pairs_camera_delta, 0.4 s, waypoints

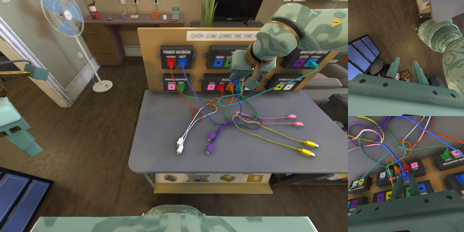R 232 -146 453, 4 12 99, -99 -9 5, 16. L -317 61 264, -12 74 66, 81 46 -36, 34. Base. Head 0 51. Camera 477, 0 -63 -78

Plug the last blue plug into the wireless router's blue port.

R: position x=-32 y=-48 z=+38 rotation rx=+2.0 ry=-3.1 rz=-5.0 grip=-16 | L: position x=+0 y=+0 z=+0 | base forward=+0 left=+0 turn_left=+0.0 | head pan=+0.9 tilt=-0.2
